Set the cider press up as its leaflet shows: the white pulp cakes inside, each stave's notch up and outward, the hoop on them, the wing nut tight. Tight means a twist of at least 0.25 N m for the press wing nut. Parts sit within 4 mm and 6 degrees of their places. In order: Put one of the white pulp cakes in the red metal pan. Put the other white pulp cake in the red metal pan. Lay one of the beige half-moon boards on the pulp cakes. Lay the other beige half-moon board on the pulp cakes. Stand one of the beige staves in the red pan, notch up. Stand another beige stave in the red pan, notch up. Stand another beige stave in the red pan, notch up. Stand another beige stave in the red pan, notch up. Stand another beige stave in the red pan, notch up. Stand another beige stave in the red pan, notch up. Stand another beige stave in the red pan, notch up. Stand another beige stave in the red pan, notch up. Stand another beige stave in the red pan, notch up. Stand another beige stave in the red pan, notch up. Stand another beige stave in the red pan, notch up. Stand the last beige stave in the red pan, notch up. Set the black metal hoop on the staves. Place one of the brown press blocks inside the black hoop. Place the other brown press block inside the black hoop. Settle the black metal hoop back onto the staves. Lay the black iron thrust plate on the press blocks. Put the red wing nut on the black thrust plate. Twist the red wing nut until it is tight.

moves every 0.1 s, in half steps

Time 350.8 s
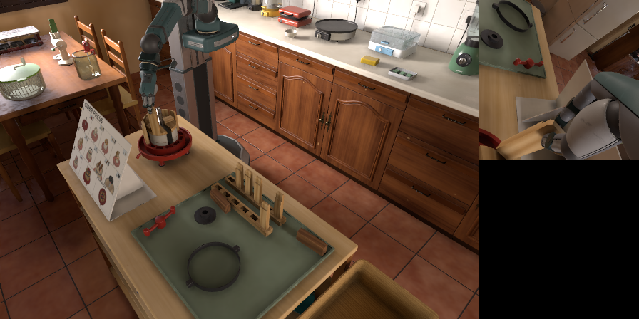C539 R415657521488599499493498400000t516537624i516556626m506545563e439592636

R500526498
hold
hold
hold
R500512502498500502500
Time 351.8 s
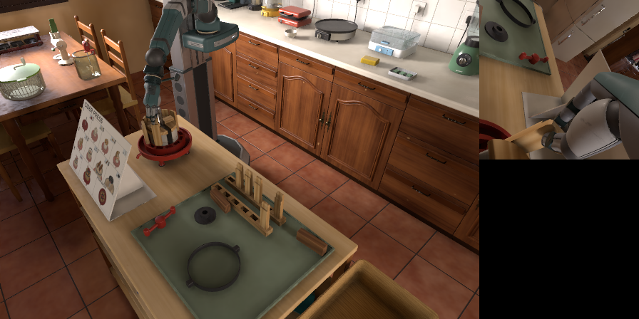C539 R415669523486599494493493400000t516538624i516555626m506545563e439591636

R500512504
hold
hold
R502504500
R502508500
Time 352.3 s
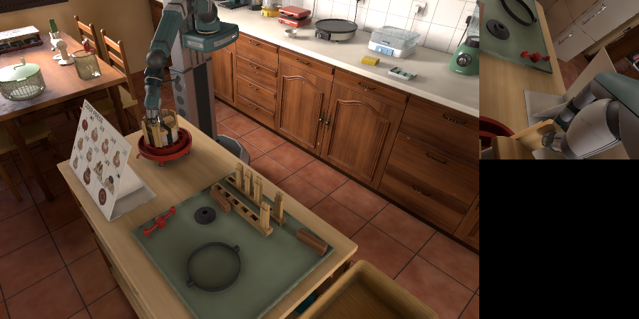C539 R415671523486599494493493400000t516538624i516555626m506545563e439591636

R500510500
R500510500
R500510500
Rt500508497i502489496
hold
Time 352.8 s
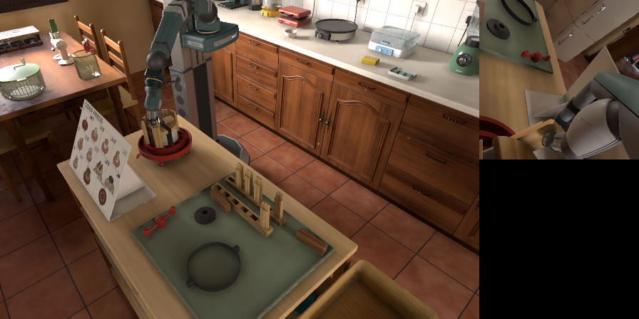C539 R415672523486599494493493400000t516538624i516556626m506545563e439592636

hold
R500500502
R500492500
R500476496
R500458492
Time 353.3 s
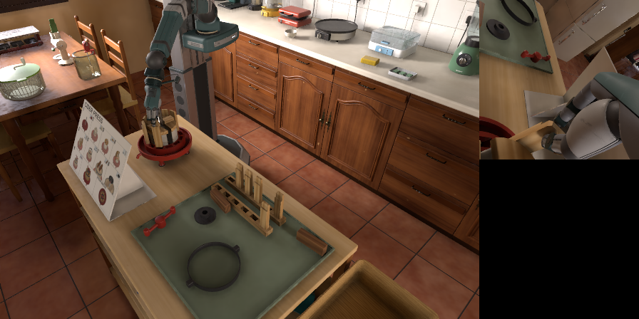C539 R415670523486599495493494400000t516537624i516555626m506545563e439591636

R498456492
R498464494
R500478496
hold
hold
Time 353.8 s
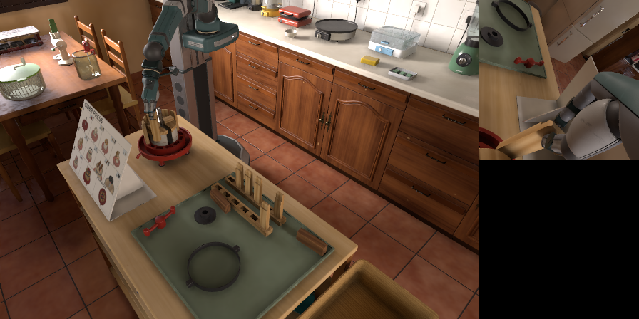C539 R415662521487599494493493400000t516537624i516555626m506545563e439590637

hold
R498510502498502498500
R496520504496504498500
R496530506496504498500
R498536508498504498500
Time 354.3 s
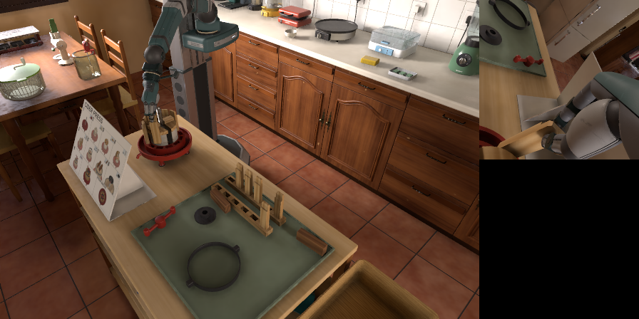C539 R414666522488599493491492401000t516537624i516555626m506545563e439590637

R500530506
R500520504
R500510502
R500504502
hold
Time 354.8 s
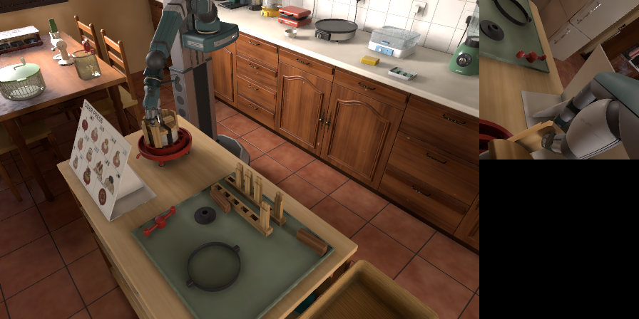C539 R414671523488599493490491401000t516537624i516555626m506545563e439591636

hold
R502508500
R502516500
hold
R500502500
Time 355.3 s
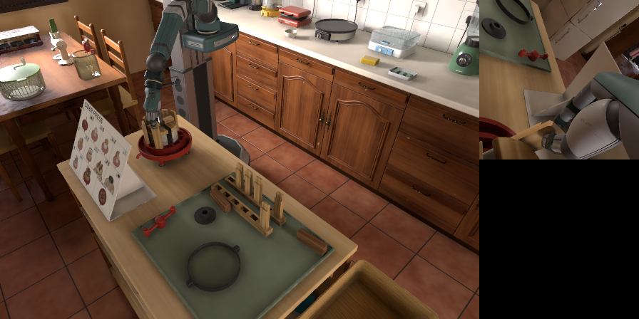C539 R414674523488599493490492401000t516537624i516555626m506545563e439592636

hold
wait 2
R500504500t499508498i501490497
R500508502t499507498i501491497
R500512500m500500501
R500512500t500507498i501492497
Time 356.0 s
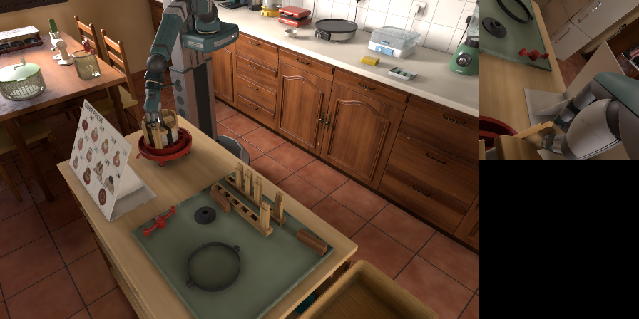C539 R414675523488599493490491401000t515536624i516555626m506545563e439593636

R500512500i501493498m500500502
R500512502
R502510500
R502510500
R500510500t500506499m500500501
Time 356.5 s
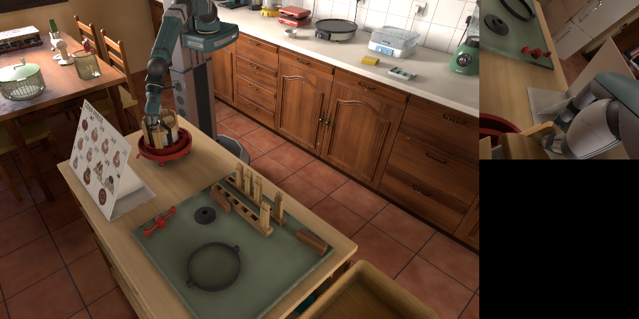C539 R414678523488599493490492401000t515536624i516556626m506545565e439595635

R500510500
R500508500
R500506500
hold
hold
R500500500
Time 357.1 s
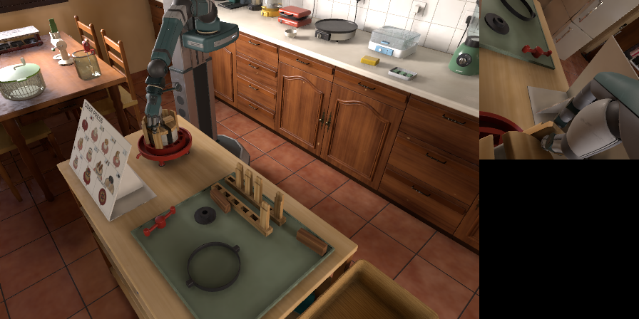C539 R414679523488599493490491401000t515536625i516555626m506545566e439595635

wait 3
R500502500t501505499i501495499
R500504500t500501500i500499500
R500506500t500499500i500501500
Rt500497500i500503500
Rt500495499i499507499
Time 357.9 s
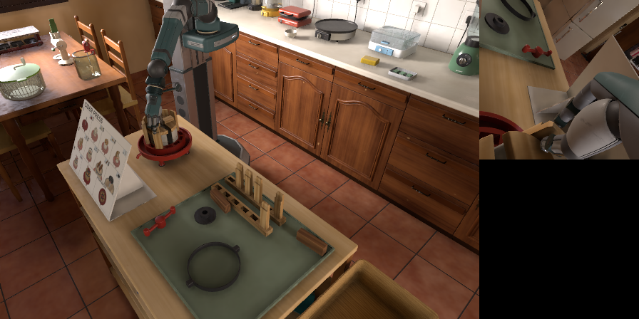C539 R414680523488599493490491401002t515534625i516556626m506545566e439596635

Rt500494499i499509499m500500502
Rt500498500i499508499m500501504
Ri500502500m500499506
R500496502t501501500m500498504
R500482500t501501500i500498500m500499504
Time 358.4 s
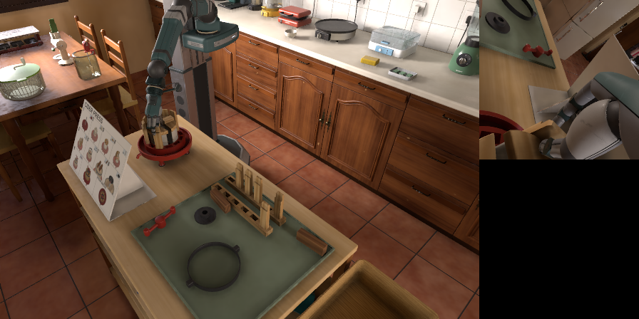C539 R414680523488599493490492401008t515531625i515564625m507544571e439595635

R500466500
R500458500
R502462500
R500478500
R500494500
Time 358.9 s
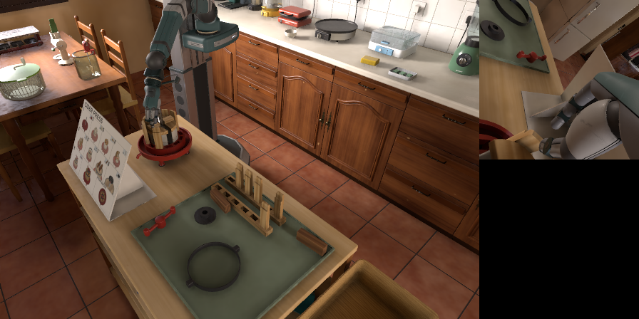C539 R414671523488599493490491401007t515531625i515563625m507544574e439591637

Rm500500501
hold
R500496502t500496500i500504500
R500482504
R496466510500502500500
R485456531500504500500
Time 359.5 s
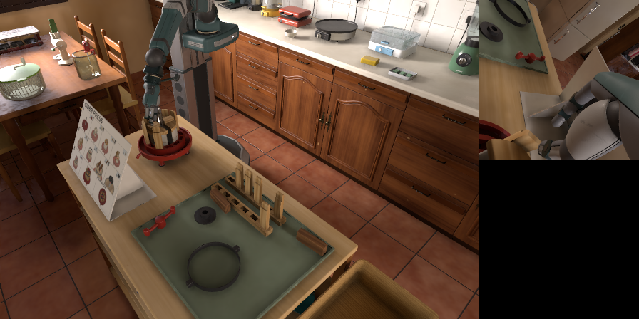C539 R414668524488599493489491401013t515528625i515566625m507544575e439588638

R474456561500506500500
R463470595500510500500
R456488619500512500500
R455498629500512500500
R459500631502514500500
